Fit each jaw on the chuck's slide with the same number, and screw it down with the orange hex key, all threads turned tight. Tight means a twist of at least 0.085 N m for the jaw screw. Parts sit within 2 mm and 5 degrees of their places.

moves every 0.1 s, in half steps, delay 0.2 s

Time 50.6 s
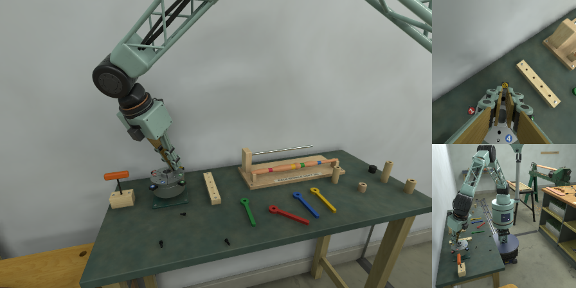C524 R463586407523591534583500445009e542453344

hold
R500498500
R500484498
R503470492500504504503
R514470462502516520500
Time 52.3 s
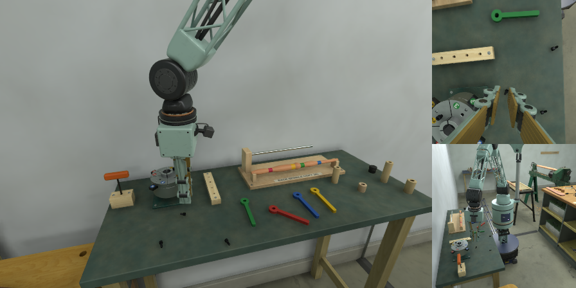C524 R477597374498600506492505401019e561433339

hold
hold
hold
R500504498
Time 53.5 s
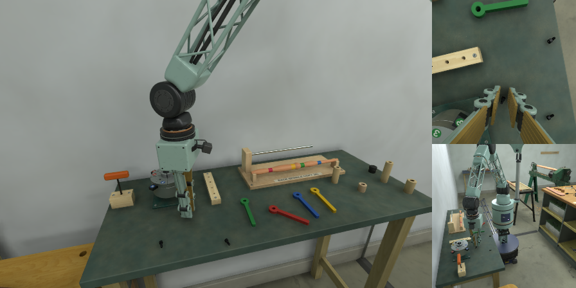C524 R477609373500600500482500402019e554440343

hold
hold
R498500500500500500491
R498500500500500500491
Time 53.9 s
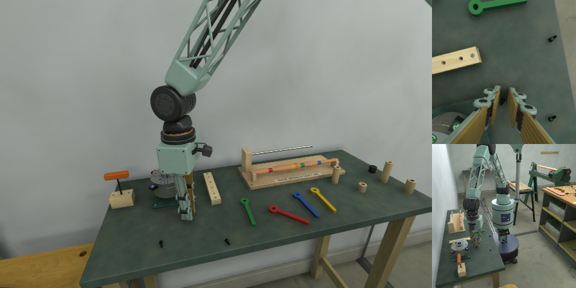C524 R477610373500600500482500402019e553441343

R500500500500500500491
hold
R500500500
hold
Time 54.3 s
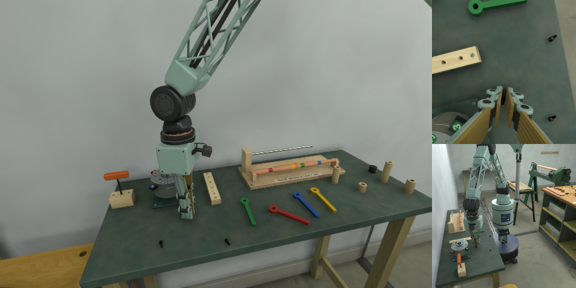C524 R477610373500600500482500402009e553441343

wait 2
R500484500
R498464500500498502500
R494436503503482506500
R487422505505464510500
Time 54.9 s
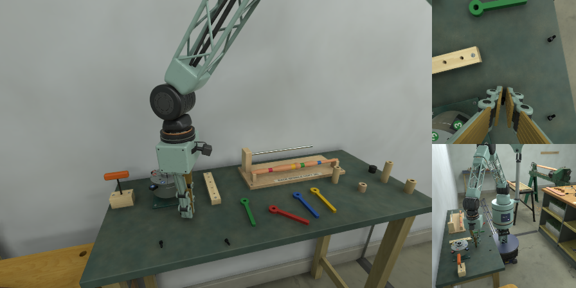C524 R477608373500600500482500402009e554440343

R477424509511446513500
R471438513516432516500
R467454516520424516500
R466460520524422516500
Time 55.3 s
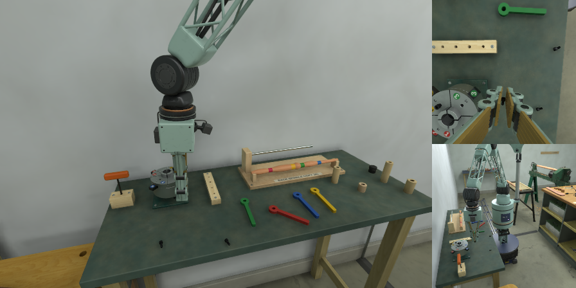C524 R473592375491599505513506401009e563431340

R464470522525422511500
R465474526527422507500
R461478530527424505500
R459482535528424503500
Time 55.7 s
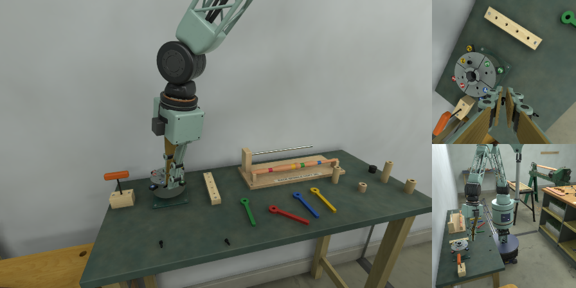C524 R466585379477597512564524427009e569426337

R458486539530424499500
R458488543530426495500
R457490547527428491500
R457494553527430491500
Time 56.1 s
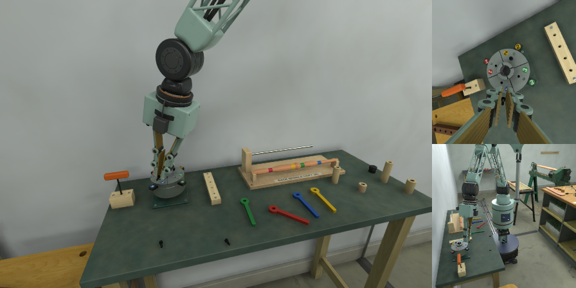C524 R457581387469594516592534479009e568427339

R456500555527430489500
R456504555525432487500
R454510557523434486500
R456518559522434484500
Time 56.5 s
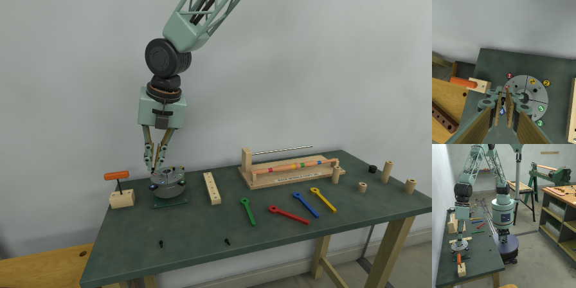C524 R448580398469594517591524534009e564432344

R458530557520436484500
R461542550517444486500
R474544535511462493500
R488536517508482499500
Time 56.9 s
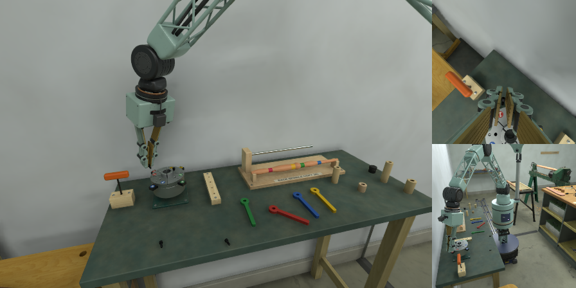C524 R439584410474595516566505575009e554443352

R504518502504494502500
R515508492
R517498490500500498500
R513494491495500494500
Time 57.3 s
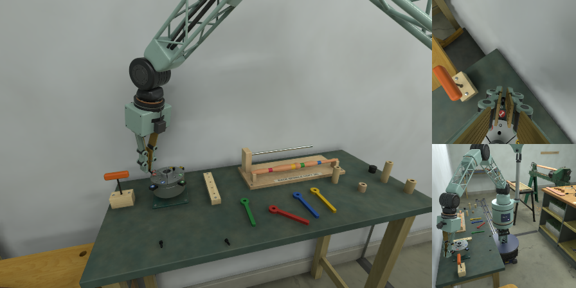C524 R437591413475595516555500584009e549450356

R511498493491502487500
R513500491490502483500
R509502493490500485500
R506502495493500491500
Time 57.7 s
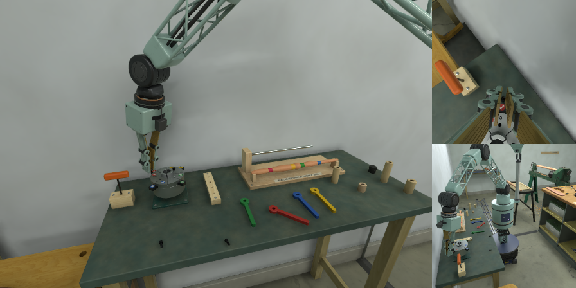C524 R439590412480597513555500583009e550450356

R508502495495500494500
hold
hold
R498500500500500500500
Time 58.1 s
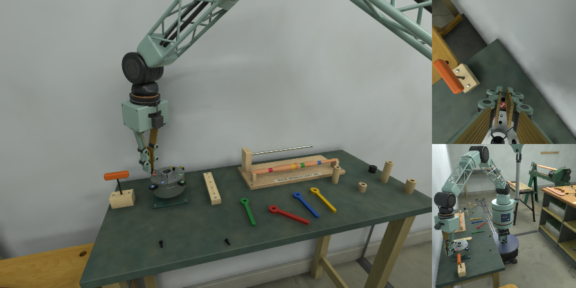C524 R440590412485599509555500584008e547454358

R490498505502500504500
R492480505507500511500
R504462498512500517500
R523454488514500521500
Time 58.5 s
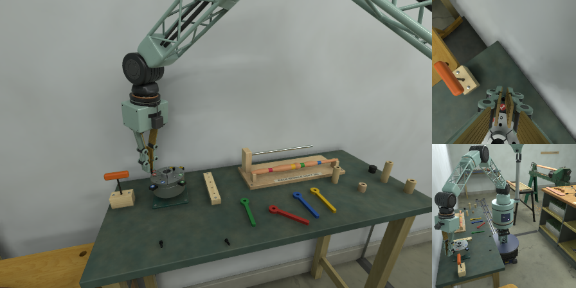C524 R438590412483598511555500584008e547453357

R534466478514500521500
R545480471510500517500
R547490469507500511500
R538500476
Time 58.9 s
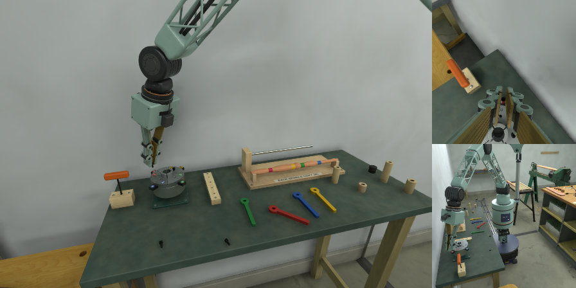C524 R443582409469593520555500584008e557440351

R524502483500500500500
R509502493
hold
hold
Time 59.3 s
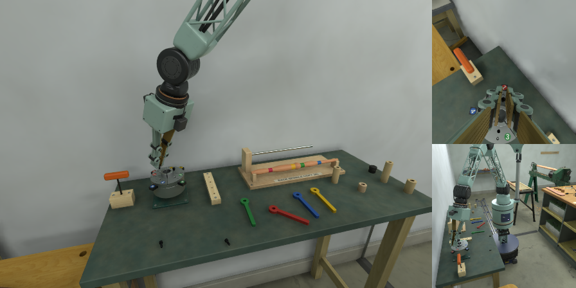C524 R451582404464590523555501584008e565432346

hold
R500506500
R502512500
R500514500
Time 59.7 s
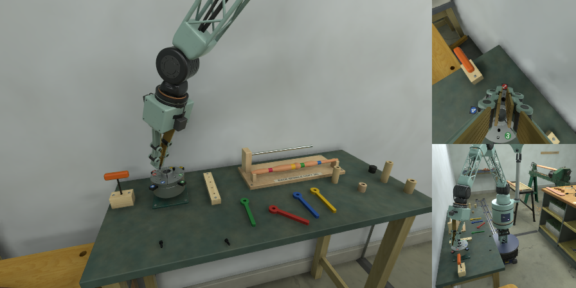C524 R451582404465591522555500584008e565432346

R500510500
R500510500
R500508500
R500506500
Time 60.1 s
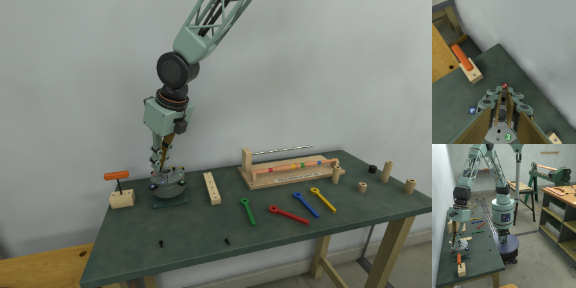C524 R451585404465591522555500584008e563433347

R500506500
hold
R500502500
hold
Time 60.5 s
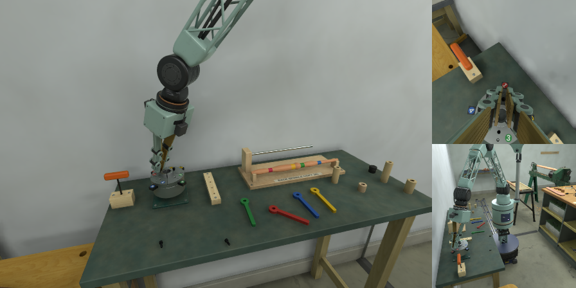C524 R451586404465591522555500584008e563434347

hold
R500500500500500500507
hold
hold
hold
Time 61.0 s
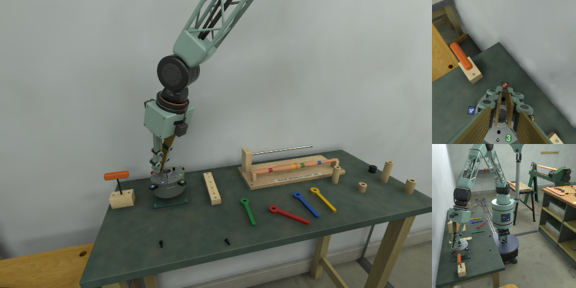C524 R451586404465591522555500584012e563434347

R500490500
R500474500
R504462481496506496503
R511462449489516493500
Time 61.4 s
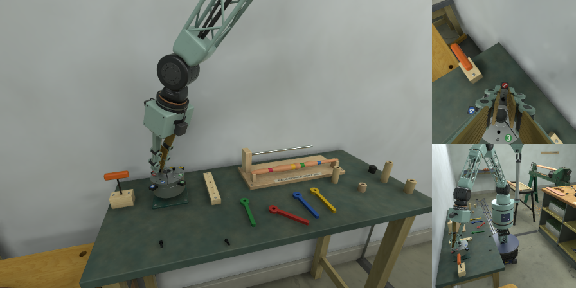C524 R451585404465591522555500584016e563434347

R515482418483526490500
R520510401479532488500
R521534393476534484500
R523544391478534482500
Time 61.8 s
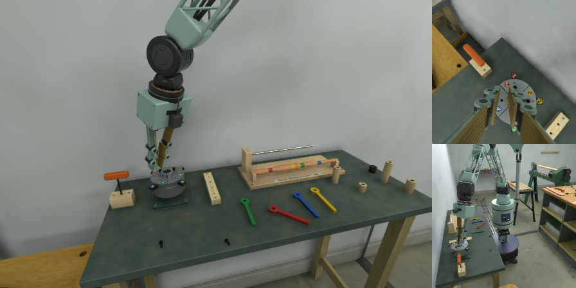C524 R453579392472594518566505575019e565430342

R521548393478536482500
R519552395478536480500
R519556399480534480500
R518558406482530480500
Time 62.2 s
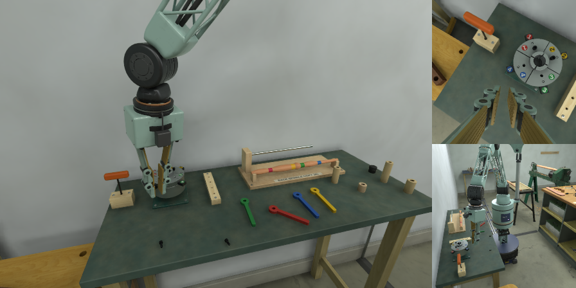C524 R457588369486599510584507554019e560432334

R514552426486524483500
R508546461491514491500
R504532485
hold
